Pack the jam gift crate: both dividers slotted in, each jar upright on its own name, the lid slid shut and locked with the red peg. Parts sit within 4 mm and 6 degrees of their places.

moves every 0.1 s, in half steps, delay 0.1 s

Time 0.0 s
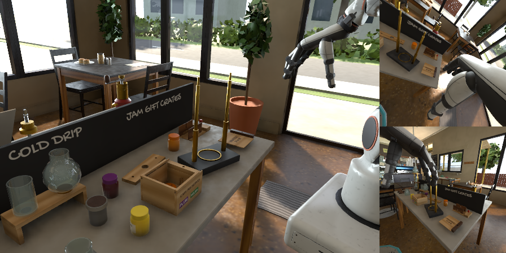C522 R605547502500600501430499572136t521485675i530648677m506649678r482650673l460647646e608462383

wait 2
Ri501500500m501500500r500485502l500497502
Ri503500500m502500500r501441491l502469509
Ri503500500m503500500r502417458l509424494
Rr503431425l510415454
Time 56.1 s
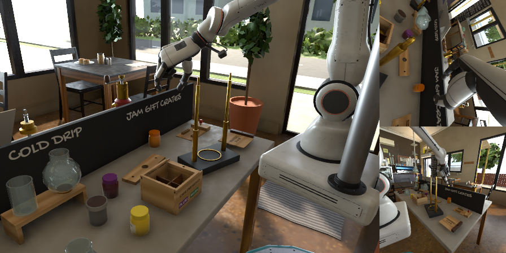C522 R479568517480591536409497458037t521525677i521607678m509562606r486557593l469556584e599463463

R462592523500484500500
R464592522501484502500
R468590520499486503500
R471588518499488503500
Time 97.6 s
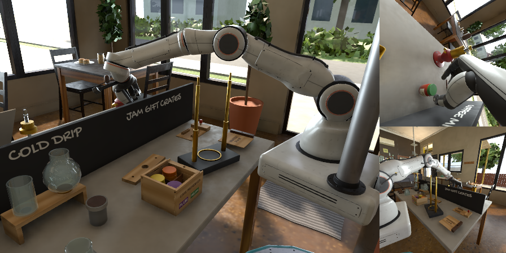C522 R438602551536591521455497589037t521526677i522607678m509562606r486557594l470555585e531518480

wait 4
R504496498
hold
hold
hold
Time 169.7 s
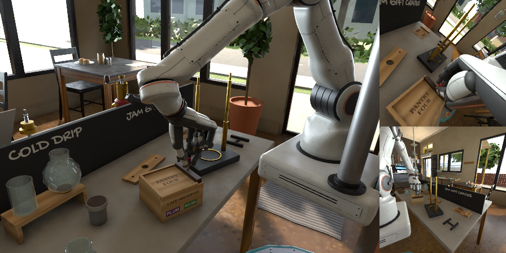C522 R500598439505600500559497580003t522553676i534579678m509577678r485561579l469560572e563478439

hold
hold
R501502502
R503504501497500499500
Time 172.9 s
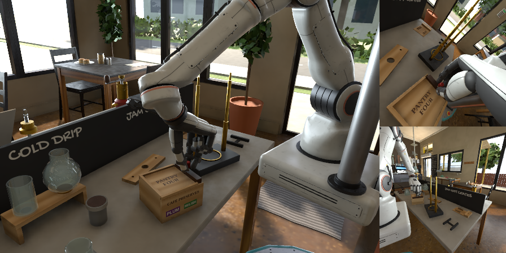C522 R500602439505600499559498580008t522550677i535582679m509579677r485561579l469560572e561479439

Ri499506499m500509500r501497509l501497507
Rm500506501r500497509l502495507
Rm500501501r499499504l501499505
Rr499500503l500501504
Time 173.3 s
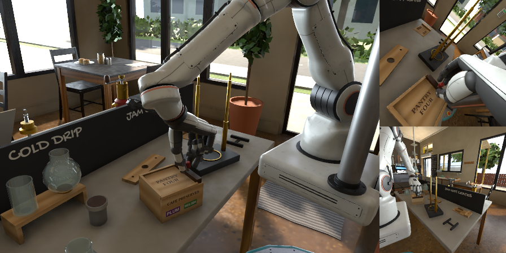C522 R500602439505600499559498580022t522545677i534589678m509589677r487557587l469556578e561479439

Ri500499501r500500503l501501504
Rl501500502
Rr500500503l501499502
Rr500500503
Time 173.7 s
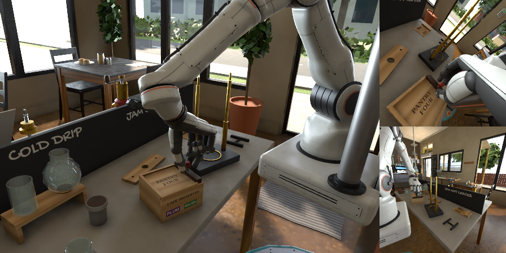C522 R500602439505600499559498580022t522545677i534588678m509588678r486557591l470557583e561479439

R503488501
R503472501l500499501
R509464509
R520466521
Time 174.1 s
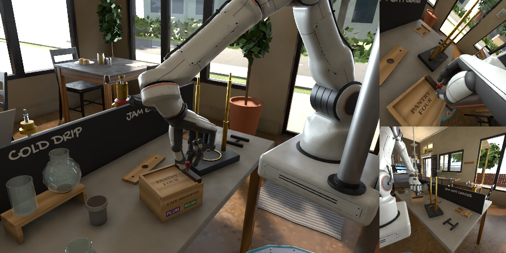C522 R500599439504600499559498580022t522545677i534588679m509588678r486557594l470556584e563478439

R526480527
R523496526500500500500
R514508517
R506512506
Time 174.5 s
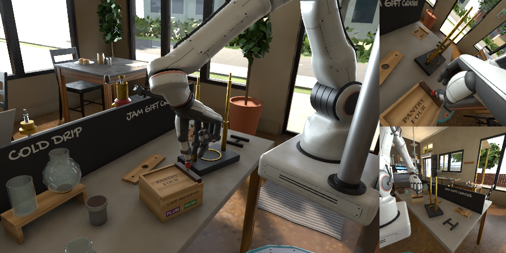C522 R505595444504600498559499581022t522545677i534588678m509588678r486557594l469555585e568474443

R503516501
R504522500
R504526500t499497501
R503526501
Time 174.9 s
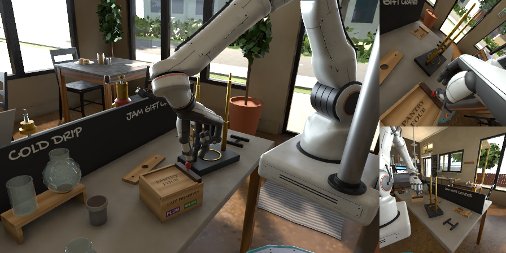C522 R505597445503600498559499580019t522547676i534588678m509588678r486557594l469555585e568474443

R504522503
R505516502t500496502
Rt500495502
hold
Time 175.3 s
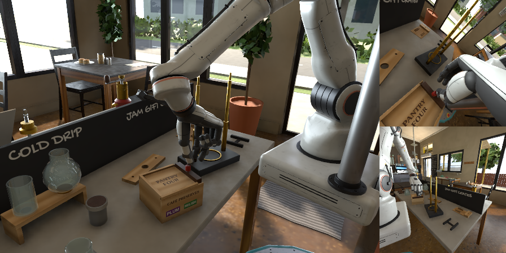C522 R505599444503600498559500580019t521547676i534588678m509588678r486557594l469555585e567474442

Rt501494502
hold
R505502502t501493502i500501500m500501500
R505480502t501494502i500500499m500499500
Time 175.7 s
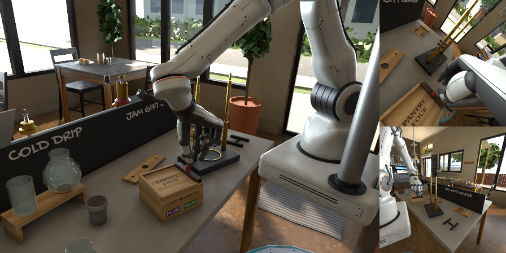C522 R505599444503600497560501580020t521547677i534588678m509588678r486557594l469555585e568474443

R512450493t500490501i500505500m500505500
R526424481t500495499i500506500m500506500
R533428477t500500498i500504500m500504500
R530444479t500497499i500506500m500506500
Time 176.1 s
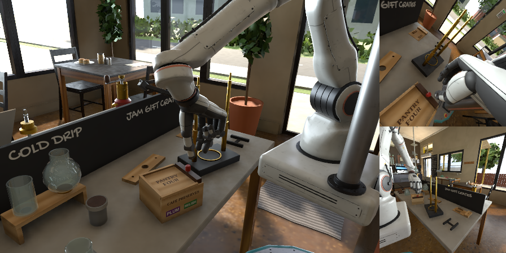C522 R509587442504600498559499581035t521537678i534593678m509593678r486557594l469555585e576470444

R520466487t500491500i500511500m500511500
R511486494t500486500i500515500m500515500
hold
hold
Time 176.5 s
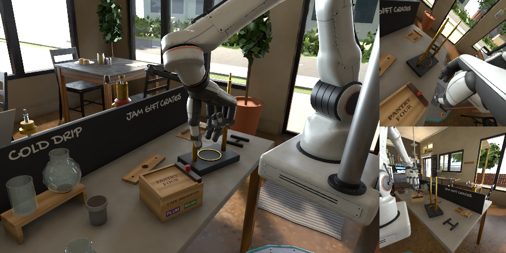C522 R512581440504600498559499580053t521529677i534604678m509604678r486557594l469555585e579469444

R501500502t500498500
hold
hold
hold
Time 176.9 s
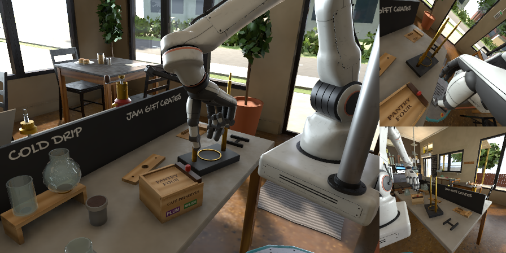C522 R512581440504600499559499580064t521524677i534609678m509609678r486557594l469555585e579469444

hold
hold
hold
hold
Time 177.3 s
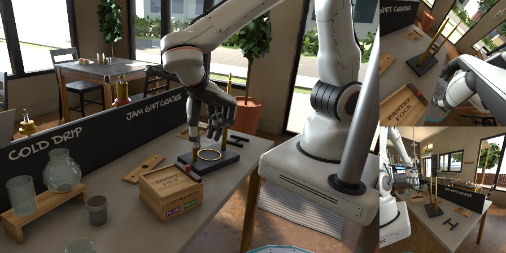C522 R512581440504600499559499580064t521523677i534609678m509609678r486557594l469555585e579469444

hold
hold
hold
hold
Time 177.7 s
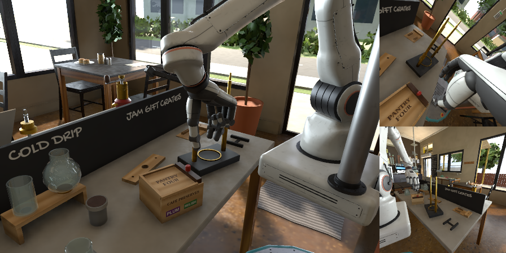C522 R512581440504600499559499580064t521523677i534609678m509609678r486557594l469555585e579469444

done
